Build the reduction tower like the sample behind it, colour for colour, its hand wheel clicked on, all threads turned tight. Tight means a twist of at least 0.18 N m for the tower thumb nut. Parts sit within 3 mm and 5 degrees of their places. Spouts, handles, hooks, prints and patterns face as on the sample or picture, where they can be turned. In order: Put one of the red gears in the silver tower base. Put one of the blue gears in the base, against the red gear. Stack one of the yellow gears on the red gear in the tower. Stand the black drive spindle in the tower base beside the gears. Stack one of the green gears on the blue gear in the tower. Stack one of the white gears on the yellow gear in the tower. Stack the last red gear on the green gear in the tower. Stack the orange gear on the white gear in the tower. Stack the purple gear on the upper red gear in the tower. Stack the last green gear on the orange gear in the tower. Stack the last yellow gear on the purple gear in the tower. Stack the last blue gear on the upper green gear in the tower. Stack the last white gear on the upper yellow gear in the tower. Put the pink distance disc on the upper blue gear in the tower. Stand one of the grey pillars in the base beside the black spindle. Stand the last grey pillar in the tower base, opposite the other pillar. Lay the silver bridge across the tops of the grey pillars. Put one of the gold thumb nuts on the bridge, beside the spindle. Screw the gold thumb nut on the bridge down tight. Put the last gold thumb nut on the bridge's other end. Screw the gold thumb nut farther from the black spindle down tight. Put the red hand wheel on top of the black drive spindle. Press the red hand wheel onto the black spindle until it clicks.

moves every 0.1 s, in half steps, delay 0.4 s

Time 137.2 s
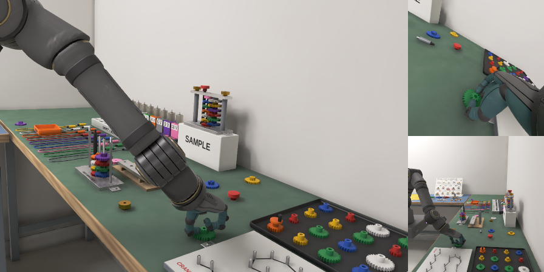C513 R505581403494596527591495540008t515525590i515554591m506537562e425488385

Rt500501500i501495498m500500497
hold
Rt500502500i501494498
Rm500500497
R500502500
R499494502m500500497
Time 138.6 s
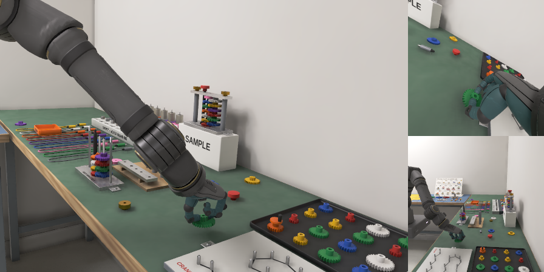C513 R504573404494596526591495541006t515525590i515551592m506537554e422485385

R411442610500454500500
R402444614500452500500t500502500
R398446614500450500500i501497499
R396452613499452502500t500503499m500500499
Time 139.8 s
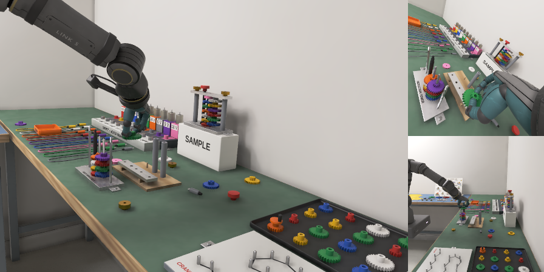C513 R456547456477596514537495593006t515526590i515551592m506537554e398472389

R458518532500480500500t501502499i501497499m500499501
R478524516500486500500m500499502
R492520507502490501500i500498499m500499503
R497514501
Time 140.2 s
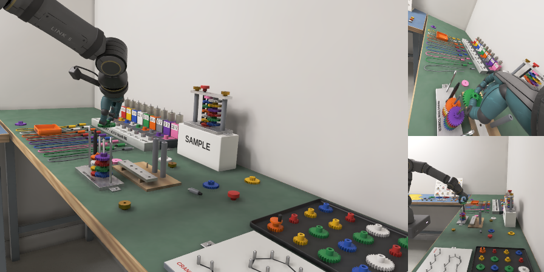C513 R438544470474596508515495599006t515526590i515551592m506538553e395472392

hold
hold
R503500499
hold
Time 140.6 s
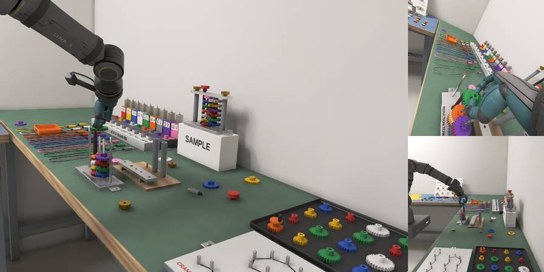C513 R434548473474596506506495600006t515526590i515551592m506537555e396473394

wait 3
R504502497
R504504497498500499500
R504508497
R503510499
R503512499
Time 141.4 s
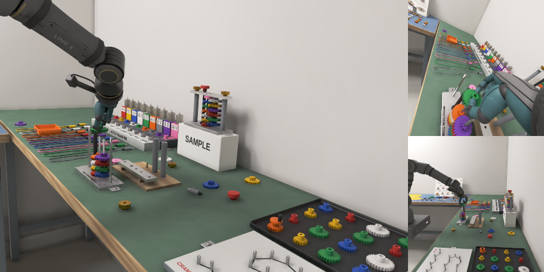C513 R434549473474596507506495600006t515526590i515551592m506537556e397473394

R503512499
R501514498
R501514498
R501512498
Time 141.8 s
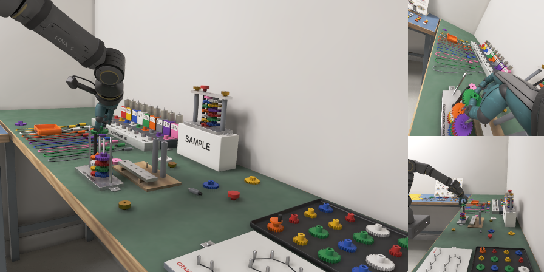C513 R434550473474596506505495600006t515526590i515551592m506537556e397473395

R503510499
hold
R500504500
hold
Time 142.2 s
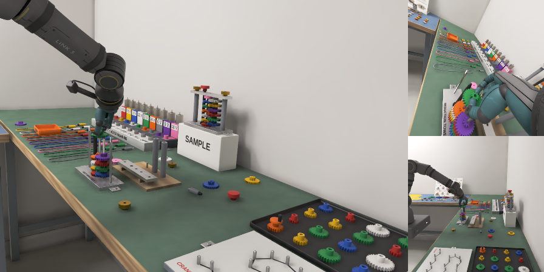C513 R434553473474596506505495600006t515526590i515551592m506537556e398474395

hold
hold
R503510499
R503520499
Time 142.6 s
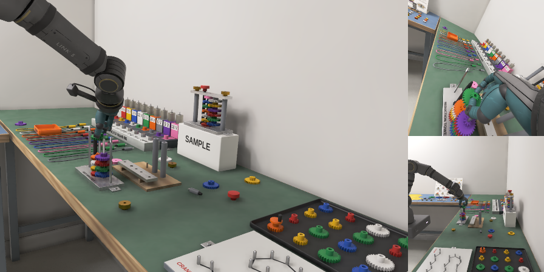C513 R434554473474596506506495600006t515526590i515551592m506537556e399474396

R501534498
R501540498e511510517
R501540498
R501532498
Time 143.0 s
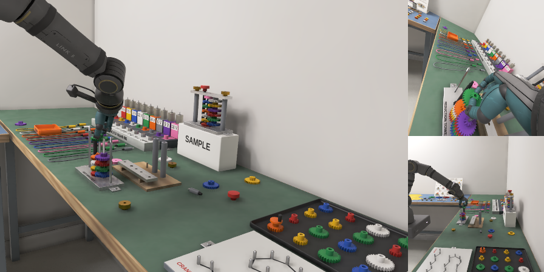C513 R434555473474596506505495600006t515526590i515551592m506537556e399474396

R501518498
hold
hold
hold
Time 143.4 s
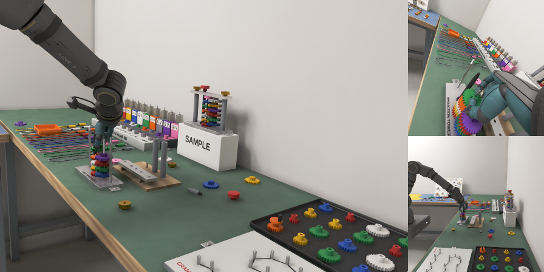C513 R434562473474596506505495600006t515526590i515551592m506537556e401475398

R502498501t499501500m500500501
Rt500501500i500499500
R502496501t500499500i500501500m500500499
R501492498t500499500i500502500m500500499
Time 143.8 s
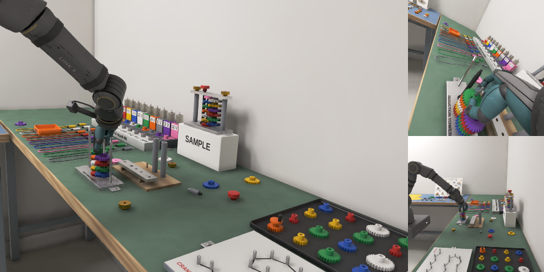C513 R434564473474596506505495600006t515526590i515551592m506537556e402476399

R501482498t500498500i500502500
R501472498t500497500i500503500
R502452501t499496500i499505500m500500501
R504436502t499499500i499503499m500500504
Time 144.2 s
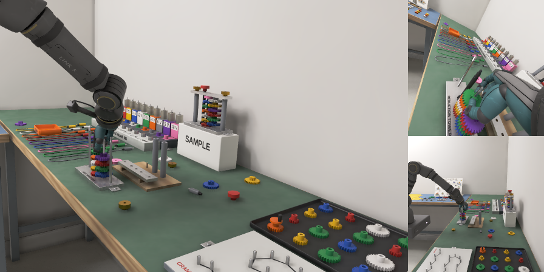C513 R434563473474596506505495600007t515525590i515552592m506537556e402476399

R513442509499506502500t499498500i499503499m500500505
R526458520499514502500m500500505
R544478536500528500500
R555490546500536500500i500501500
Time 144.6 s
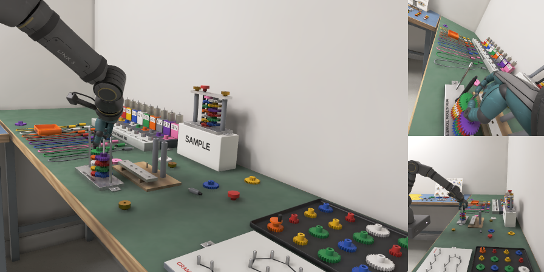C513 R434557473474596506505495600013t515521590i514556592m506537556e400475398

R552496543502534501500
R538498531502524501500
R520498517503514499500
R508498506501506498500
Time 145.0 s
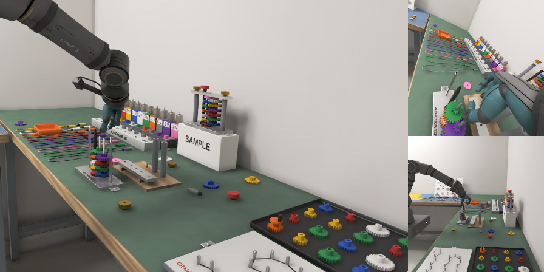C513 R440550478474596508516496599015t514520590i514558591m506537562e399474397

hold
hold
hold
B501497500
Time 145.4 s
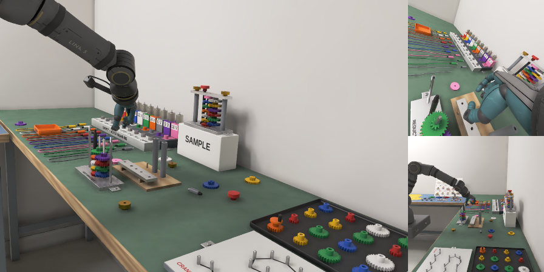C513 R446550483476596513530495595015t514520590i514559591m506537562e401476401

B505490500
R504500497 B510478500
B516467500
B520457500
B523450500
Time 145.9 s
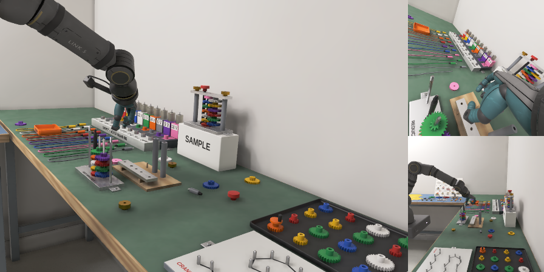C513 R446550483476596513531495595015t514520590i514559591m506537562e401476400

B525445500
B527442499
B527442499
B526445500
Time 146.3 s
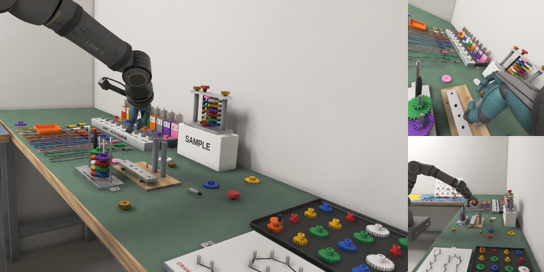C513 R459550476476596513531495595015t514520590i514559591m506537562e414476394

B523450500
B520458500
B515467500
B510477500
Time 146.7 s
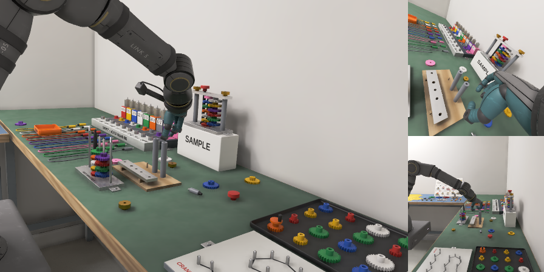C513 R483550463476596513531495595015t514520590i514559591m506537562e438476381

B505489500
hold
hold
hold
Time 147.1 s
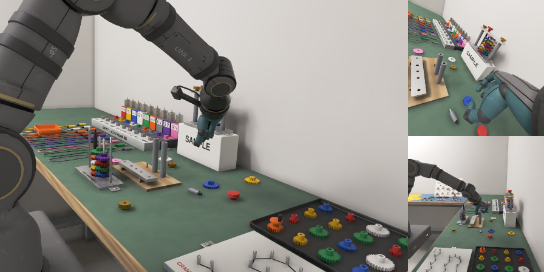C513 R502550454476596513531495595015t514520590i514559591m506537562e456476372

hold
hold
hold
R511504510500508500500
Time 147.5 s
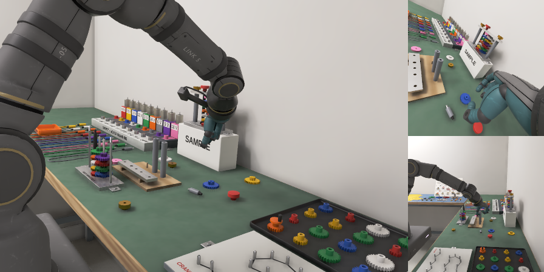C513 R504550453476596513531495595015t514520590i514559591m506537562e459476370

R525512522500518500500
R550528546500534500500
R571540564500548500500
R574542565500550500500
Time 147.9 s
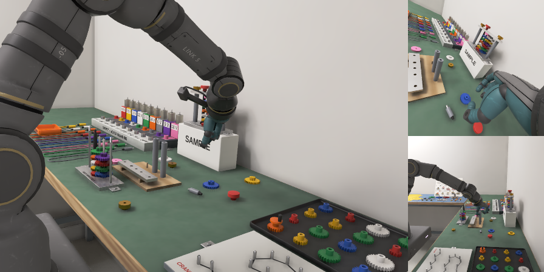C513 R504550453476596513531495595015t514520590i514559591m506537562e459476370

R566538559501546498500
R559536551503542499500
R557536547503540499500
R557536543501536498500
